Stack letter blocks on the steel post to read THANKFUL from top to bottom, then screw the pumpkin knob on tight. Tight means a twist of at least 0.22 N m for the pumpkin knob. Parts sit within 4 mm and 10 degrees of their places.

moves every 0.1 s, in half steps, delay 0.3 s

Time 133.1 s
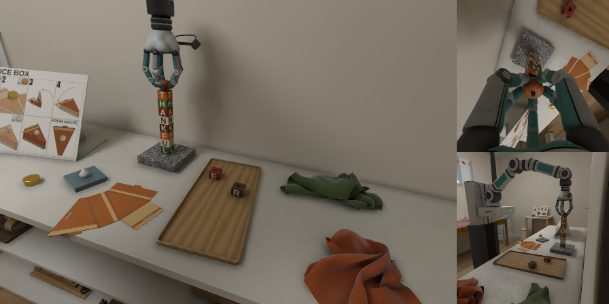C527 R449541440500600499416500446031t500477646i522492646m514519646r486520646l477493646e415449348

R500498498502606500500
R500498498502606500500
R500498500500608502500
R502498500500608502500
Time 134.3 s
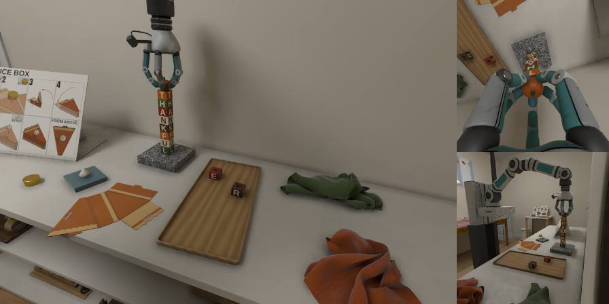C527 R449541440500600500523500597031t500477646i522493646m514519646r486519646l478493646e415449348

R502498498502606500500
R504498497502606500500
R504498497500608500500
R504498497500608500500
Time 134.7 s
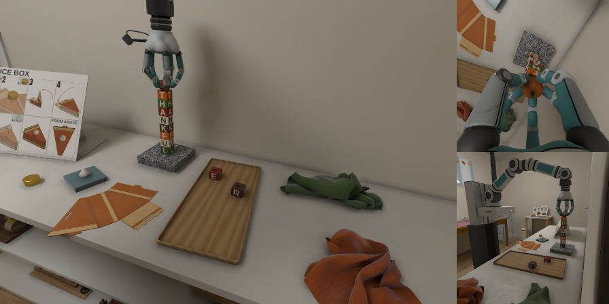C527 R449541440500600500586500551031t500477646i521493646m514519646r485519646l477492646e415449348

R502498498500608500500
R502498498500606500500
R502498498500606500500
R502498498500608500500
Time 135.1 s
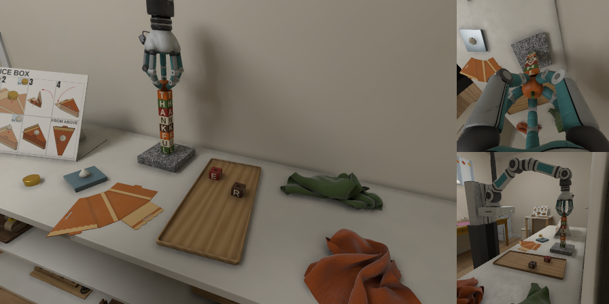C527 R449541440500600500597500475031t500477646i521493646m514519646r485519646l477492646e415450348

R502498498500608500500
R502498498500606500500i483506491r511486491l517506490
R502498498500606500500
R502498498500580500500
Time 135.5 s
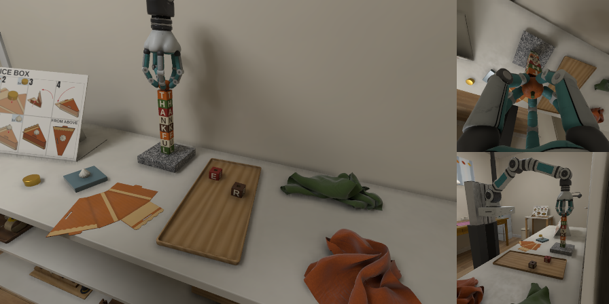C527 R449541440500600500550500413031t500477646i521493646m513519646r485519646l477493646e415450348

R502498498500538500500
Rt500511495i486505493m491488493r509487493l514505492
Rt500509496i488504495m493490495r508490495l512504494
Ri489503495l511504494
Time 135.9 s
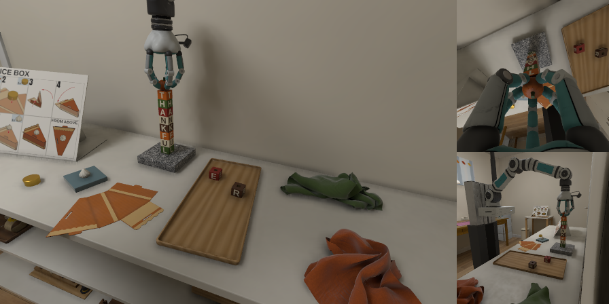C527 R449541440500600500487500401031t500477646i521493646m514519646r485519646l477493646e415450348

R500498498500502500500t500504498i494502497m496495497r504495497l506502497
R499498496502506500500t500500499i500500499m500499500r500499500l501500500
R499498496502508500500t500499500m500500499r500500499l499500500
R502500498500508500500i501500500m500501500r499500500
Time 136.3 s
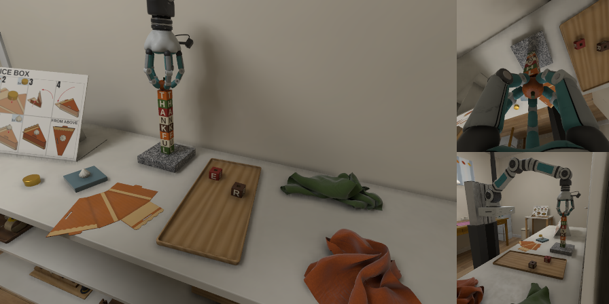C527 R449541440500600500486500401032t500477646i522493647m514520647r485520647l477493646e415450348

R502500498500480500500t500500499r499501500
R502498498500434500500t500499500i501500500m500502500r499501500l499499500
R500498498500404500500t500495500i505498500m503504500r497504500l495498500
R500498498500396500500t500494500i505498500r498504500l494498500
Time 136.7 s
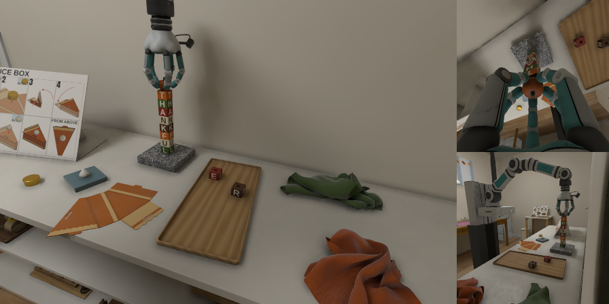C527 R449541440500600500487500401035t500475647i523492647m515521647r484521647l475492646e415449348

R499498496500394500500
R502498498500394500500t500498500m501501500r500501500l499500500
R502498498500394500500
R502498498500394500500t500501500
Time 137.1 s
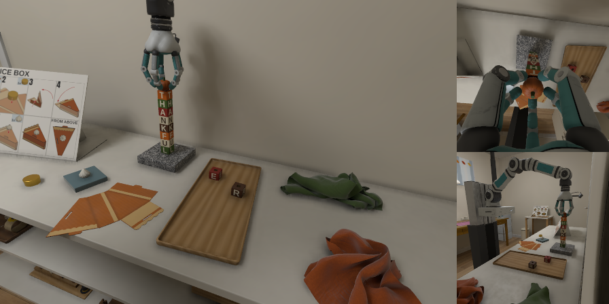C527 R449541440500600500558500418044t500470646i528491647m517524647r482525647l470490646e415449348

R500496498500394500500l501500500
R500496498500394500500
R502498498500394500500
R501498496500394500500
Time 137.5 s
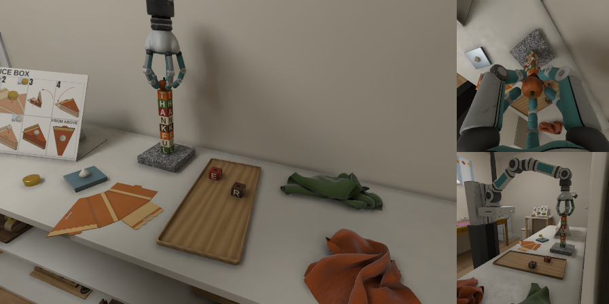C527 R449541440500600500599500484045t500470646i529491647m517525647r482525647l471491646e415449348

R502498498500394500500
R500498498500394500500
R500498498500394500500
R500498498500394500500
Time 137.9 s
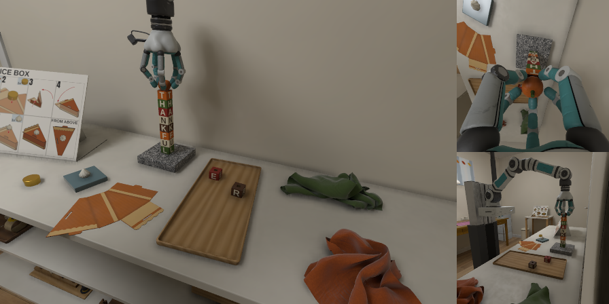C527 R449541440500600500581500558044t500470646i529491647m517525647r482525647l471490646e415449348

R502498498500394500500
R502498498500394500500
R502498498500394500500
R499498496500394500500
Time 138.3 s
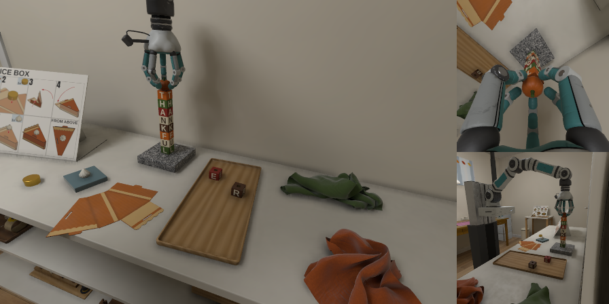C527 R449541440500600500516500599044t500470646i529491647m517525647r482525647l471490646e415449348

R499498496500394500500
R500498498500394498500
R502498498500394498500
R500498498500394500500
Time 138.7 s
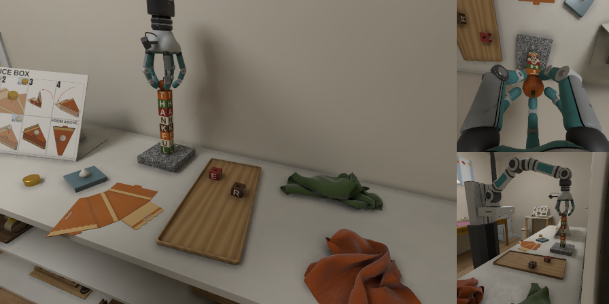C527 R449541440500600500441500581044t500470646i529491647m517525647r482525647l471490646e415449348

R502498498500394500500
R502498498500394500500
R500498498500394500500
R500498498500394500500i499500500r501499500
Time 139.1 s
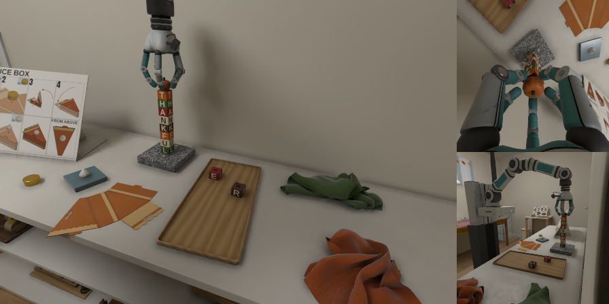C527 R449541440500600500401500515044t500470646i529491647m517525647r482525647l471490646e415449348

R499498496500394500500t500503500i496501500m498497500r503496500l503501500
R501496496500396500500t500504500i495502500m497496500r503495500l504501500
R502496498500422500500t500504500i495502500m497496500r503495500
R502498498500464500500t500504500i495502500m497496500r503495500l504502500
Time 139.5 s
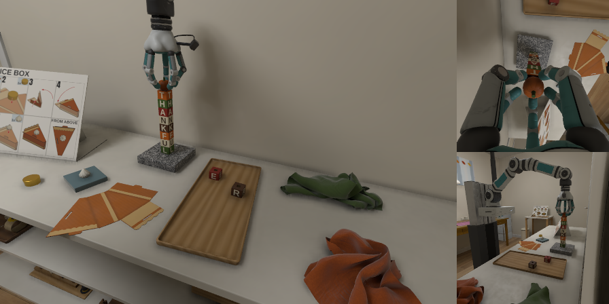C527 R449541440500600500420500440043t500471646i528491647m517524647r483524647l472491646e415449348

Rt500504500i495502500m497495500r501499499l504502500
Rt500504500i499500499m500499499r501500499l504502500
Rt500502498i495502497m497496497r505495497l504501498
R500500498500528500500t500507496i488504494m493490494r510488494l510503495
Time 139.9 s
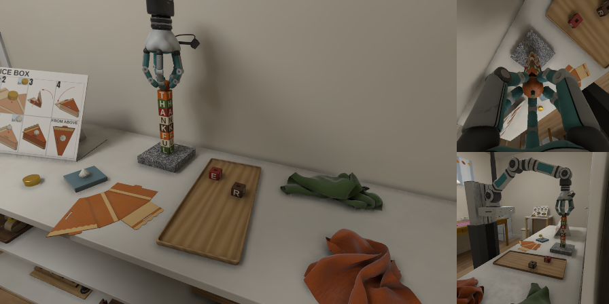C527 R449541440500600500445500416034t500475647i523492648m514521648r484520647l476492647e415449348

R500498498500570500500t500511494i482506491m489484491r513483490l516505491
R502498498502598500500t500512494i481507490m488484490r512483490l517505491
R502498498502606500500
R502498498500606500500m488486491l516504492
R502498498500606500500
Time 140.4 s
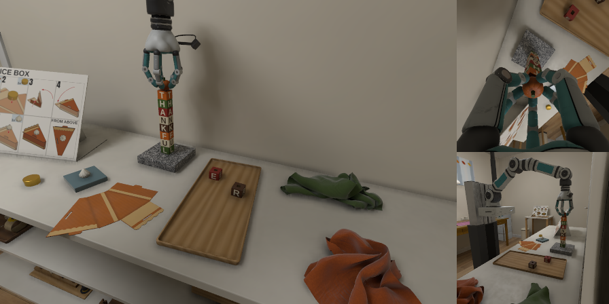C527 R449541440500600500421500439031t500476646i522492646m514519646r486519647l477493646e415449348

R502498498500608500500
R502498498502608500500
R502498498502606500500
R502498498500606500500
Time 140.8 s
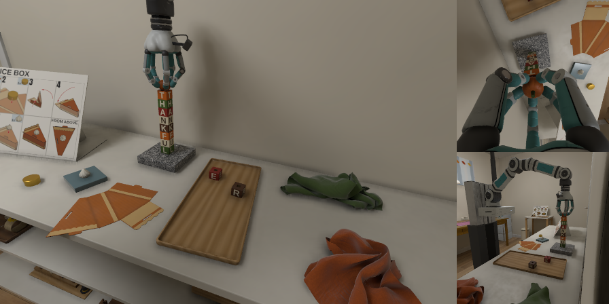C527 R449541440500600500401500514031t500477646i522492646m514519646r486519647l478493646e415450348

R502498500500608500500
R502498500500608500500
R502498498502606500500i482508491r510484491
R502498498502606500500
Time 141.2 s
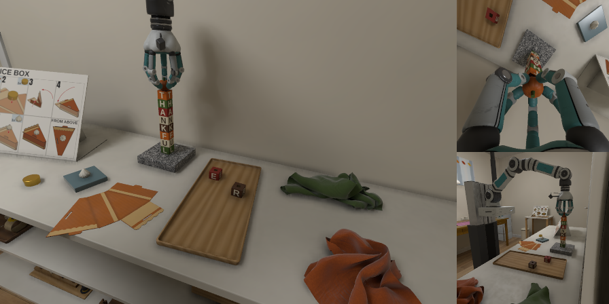C527 R449541440500600500440500580031t500477646i522492646m514519646r486519647l478493646e415450348

R502498498500608500500
R502498498500608500500
R502498498500608500500
R502498498500606500500i482509490m488487491l516504491
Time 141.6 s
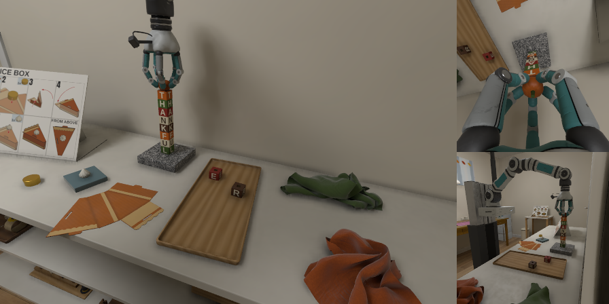C527 R449541440500600500515500599031t500477646i522492647m514519646r486519647l478493646e415449348

R502498498500606500500
R502498498502608500500
R502498498502608500500
R502498498500606500500
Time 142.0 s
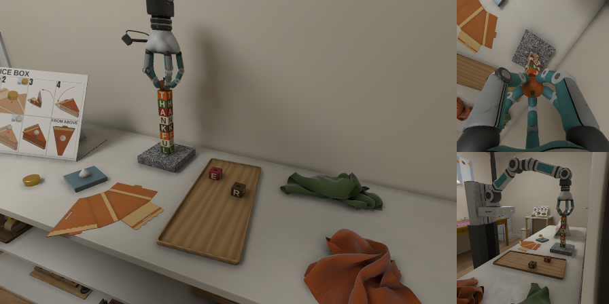C527 R449541440500600500581500558031t500476646i522492647m514519646r485518647l478492646e415450348

R502498498500606500500
R502498498500608500500
R502498498500608500500
R502498498500608500500
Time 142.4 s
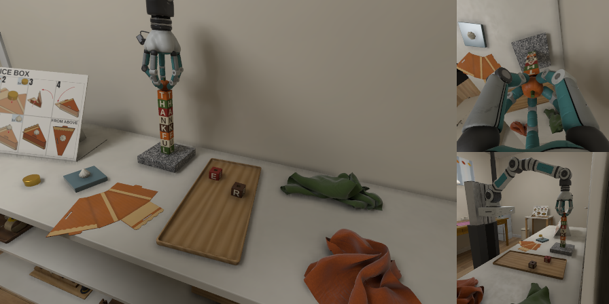C527 R449541440500600500599500483031t500476646i522493646m513519646r485518647l477492646e415449348

R502498498500606500500
R502498498500606500500
R502498498502608500500
R502498498502594500500
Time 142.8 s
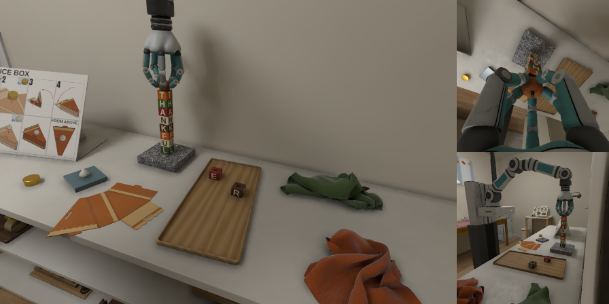C527 R449541440500600500556500417031t500477646i522493646m513519646r485518647l477492646e415450348

R500498498500554500500
R500498498500518500500
hold
hold
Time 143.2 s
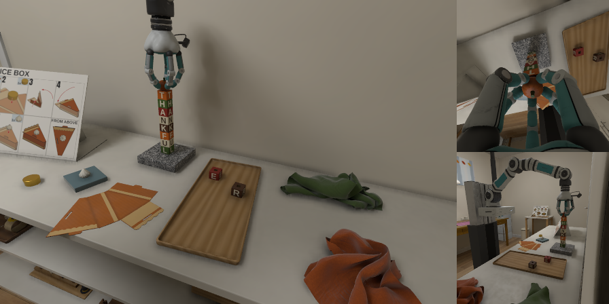C527 R449541440500600500489500401031t500477646i522493646m513519646r485518647l477492646e415450348

hold
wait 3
R500498498500504500500t500508497i488505494m493490495r508489494l511504495
R500498498500508500500t500502499i497501499m498498499r502497499l503501499
R500498498500510500500t500499500i501500500m500501500r499500500l499500500
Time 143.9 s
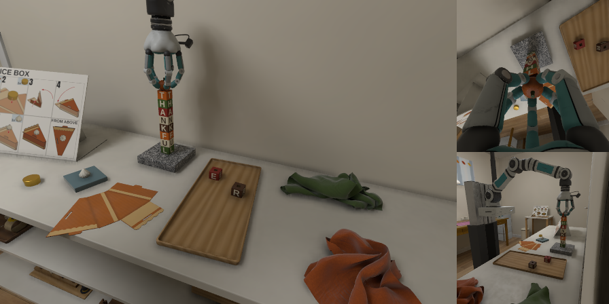C527 R449541440500600500486500401031t500477646i522493646m513520646r485518647l477492646e415449348

R500498498500502500500r499500500
R500498498500462500500t500499500m500501500r499500500l499499500
R500498498500418502500i500500499r499500500
R500498498500398502500t500496499i503499499m502502499r499503499l497499499
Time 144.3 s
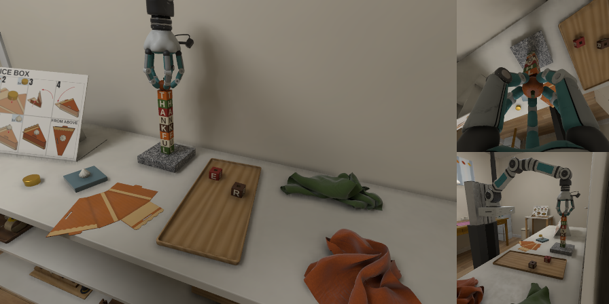C527 R449541440500600500482500402034t500475646i523492647m514521647r484520647l476492646e415450348

R502498498502394500500i503498499r499503499
R500498498502394500500m502502499r499503499l498499500
R499498496500394500500t500500501i503499501r499503500l499500501
R502498498500394500500t500500501m501501501l499500501
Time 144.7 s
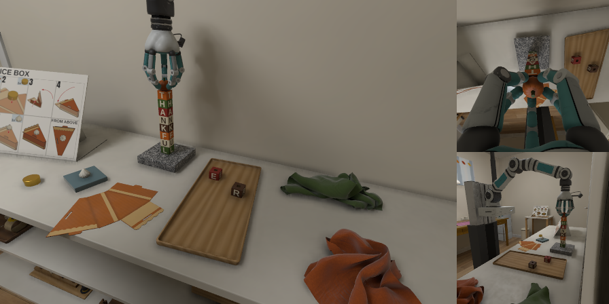C527 R449541440500600500539500408039t500473646i526493646m515523646r483521647l474491646e415449348

R502498498500394500500m501500501r500501500
R502498498500394500500t500499500l499500500
R500498498500394500500
R500498498500394500500
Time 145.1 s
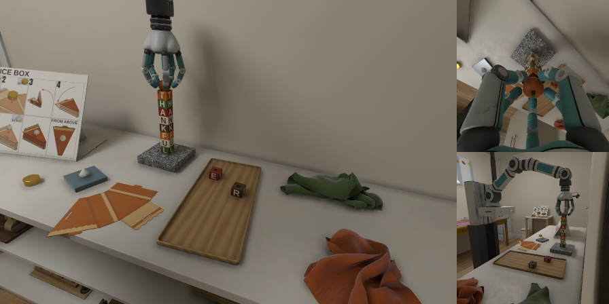C527 R449541440500600500593500463043t500471646i528491647m517525646r482524647l473491646e415449348

R502498498500394500500t500499501
R501498496500394500500
R501498496500394500500
R500498498500394500500
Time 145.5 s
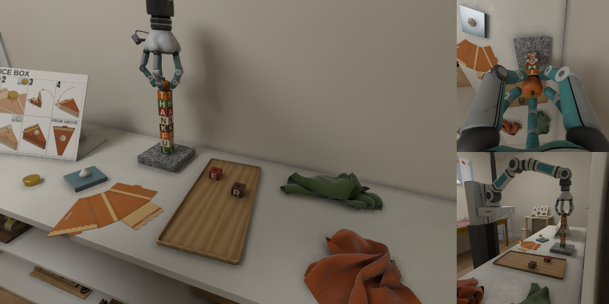C527 R449541440500600500592500540044t500470646i529491647m517524647r482524647l472491646e415449348

R500498498500394500500
R500498498500394500500
R502496498500396500500
R502498498500396500500
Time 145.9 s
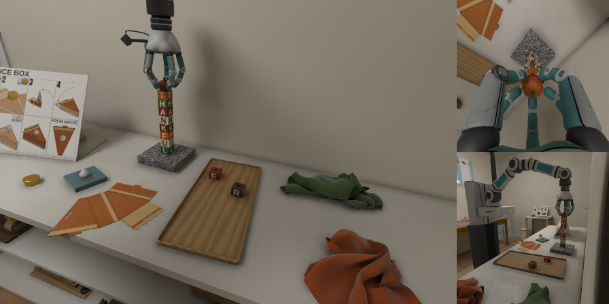C527 R449541440500600500536500593044t500470647i529491647m517524647r482524647l472491646e415449348

R502498498500394500500
R500498498500394500500
R500498498500394500500
R499498496500394500500
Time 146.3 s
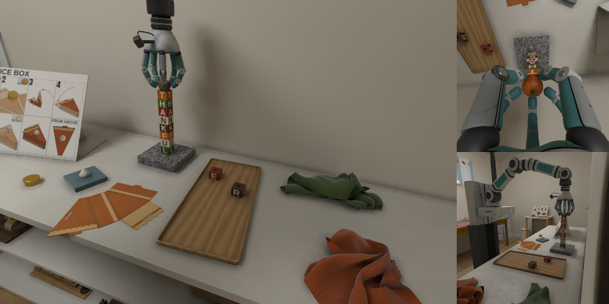C527 R449541440500600500460500592044t500470647i529491647m517524647r482524647l472491646e415450348

R501498496502394500500
R502498498502394500500
R502498498500394500500
R500498498500394498500
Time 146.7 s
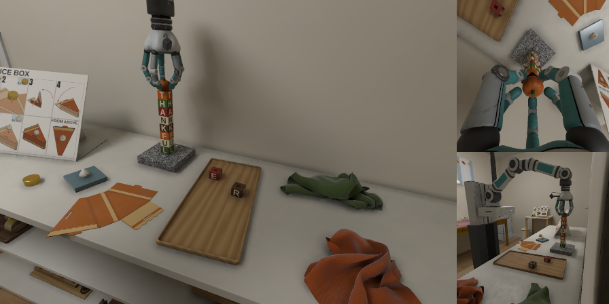C527 R449541440500600500407500536044t500470647i529491647m517524647r482524647l472491646e415449348

R500498498500394500500t500503500i497500500m499498500r501499500l501500500
R500496498500394500500t500506500i494501500m497496500r503496500l504501500
R502498498500402500500m497495500
R502498498500438500500t500506500i494502500m497495500r503496500l504502501
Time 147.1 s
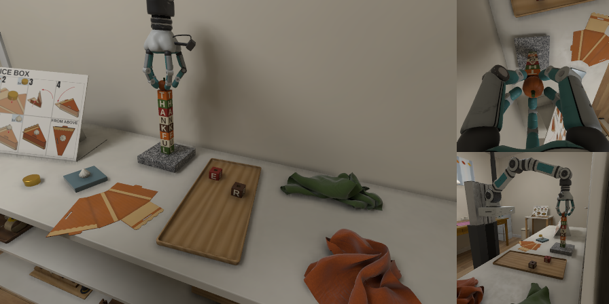C527 R449541440500600500409500460044t500470647i529491647m517524647r482524647l472491646e415449348

R502498498500476500500t500506500i494502500m499497500r503496500l504502501
R500498498t500501499i499500499m500500499r502498500l505502500
Rt500500499r501500499l504501499
Rt500507497i490503495m494491496r505493496l508502496
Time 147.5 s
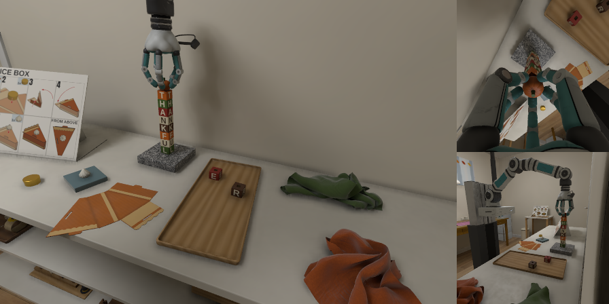C527 R449541440500600500445500417034t500476647i524493648m515521647r484520647l475492647e415450348

Rt500513495i483505492m490486493r509488493l513504493
R501498496500524500500
R499498496502566500500
R500498498502596500500
R500498498500606500500t500512494i484505492m491487492l513504493
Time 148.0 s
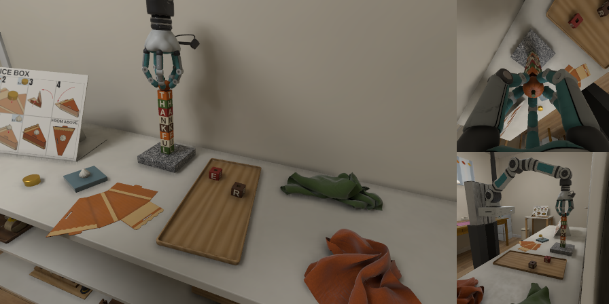C527 R449541440500600500444500417032t500477647i523493647m514520647r486519646l478493647e415450348

R500498498500608502500t500514493i481507491m489485491r510486492l516505492
R500498498500608502500t500515492i479507489m488483490r511485491l517506490
R500498498500608500500
R500498498500606500500
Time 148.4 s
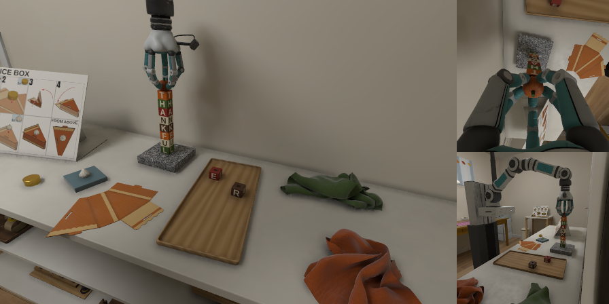C527 R449541440500600500404500472031t500477647i523493647m514520647r486519646l478493647e415449348

R498498498500606500500l517505491
R500498498500608500500
R500498498502608500500
R500498498502606500500
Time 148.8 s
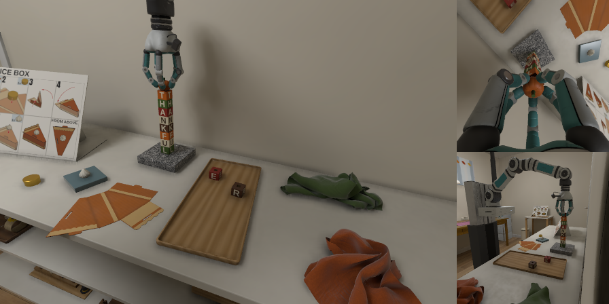C527 R449541440500600500413500549031t500478647i522493647m514520647r486519646l478493646e415450348

R500498500500606500500
R500498500500608500500
R500498500502608500500
R500498500502608500500i480508490
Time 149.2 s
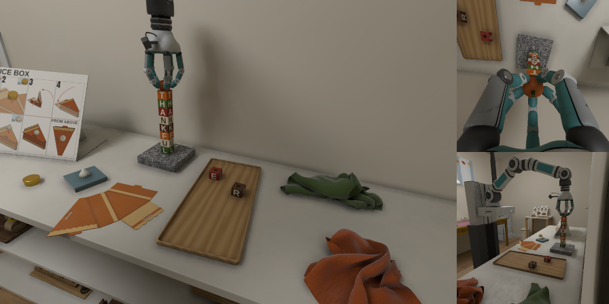C527 R449541440500600500474500597031t500477647i522493647m514519647r486519646l478493646e415450348

R500498500500606500500
R500498500500606500500
R500498500500608500500
R502498498502608500500
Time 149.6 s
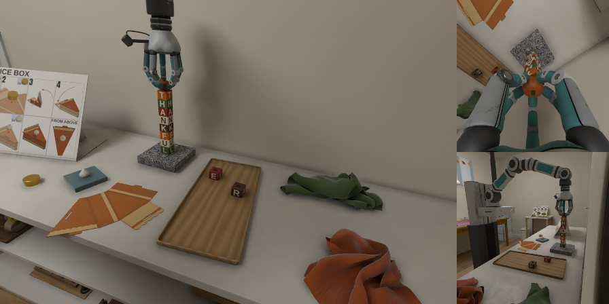C527 R449541440500600500551500586031t500477647i522493647m514519647r486519646l478493647e415450348

R502498498502606500500
R502498498500606500500
R502498500500608500500
R502498498500608500500
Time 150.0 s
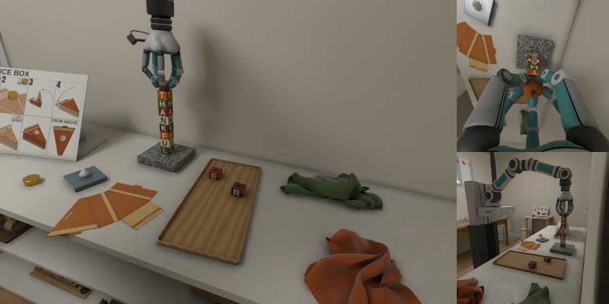C527 R449541440500600500597500524031t500477647i522493647m513520647r485519646l478493647e415449348

R502498498500608500500i480507489m490483490l518505490
R502498498500608500500
R502498498500606500500
R502498498500606500500
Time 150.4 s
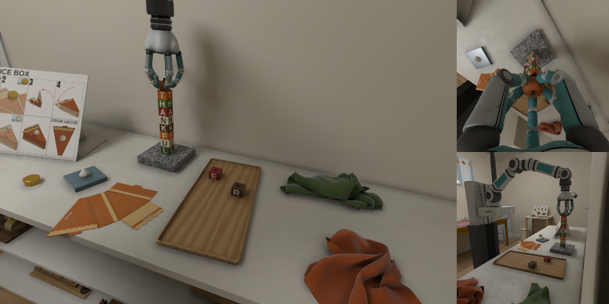C527 R449541440500600500585500447031t500477647i522493647m513520647r485519646l478493647e415449348

R502498498500608500500
R500498498500598500500
R500498498500558500500
R500498498500520500500
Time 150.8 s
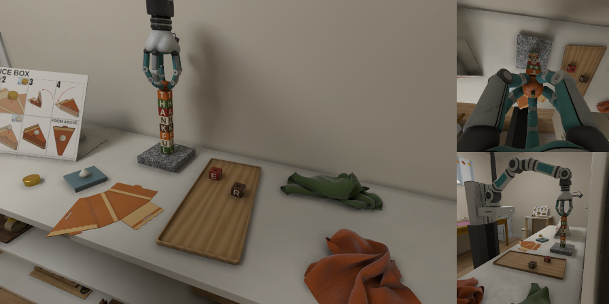C527 R449541440500600500522500402031t500477647i522493647m514520647r486519646l478493647e415449348

hold
hold
R501498496500504502500t500510496i486506493m492488494r508489494l513503494
R501498496500508502500t500503498i496502498m498496498r502497498l504501498
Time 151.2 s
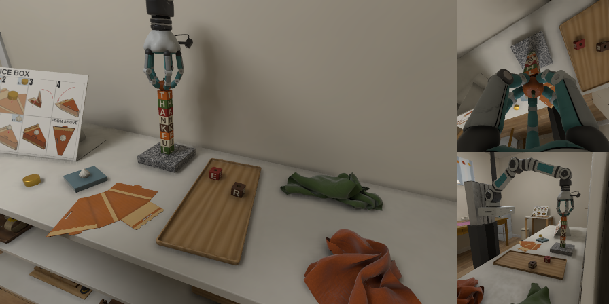C527 R449541440501600500486500401031t500478647i522493647m514520647r486519646l478493646e415450348

R500498498500508500500t500499500i501500500m500501500r500501500l499500500
R500498498500502500500
R500498498500464500500m500501500r500501500
R501498496500420500500t500499500i500500499r499500500l499500500
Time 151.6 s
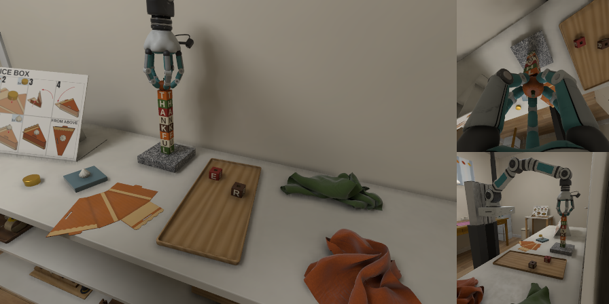C527 R449541440500600500482500402033t500476647i523493648m515520647r485520647l477493647e415450348

R501498496500398500500t500497499i502499499m502502499r498502499l497499499
R502498498500396500500t500494499i506497499m504504499r496505499l494498499
R500498498500396500500t500494499i506497499m503503499r498504500l494498499
R500498498500396502500t500497500i504498500m502501500l497499500
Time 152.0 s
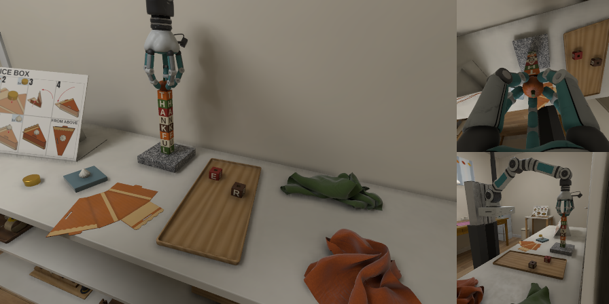C527 R449541440500600500529500404037t500474647i525493647m515522647r484521647l475492647e415449348

R500498498500396502500i501500500r501500500
R502498498500396500500t500501500i499500500r501499500
R502498498500396500500l501500500
R502498498500396500500
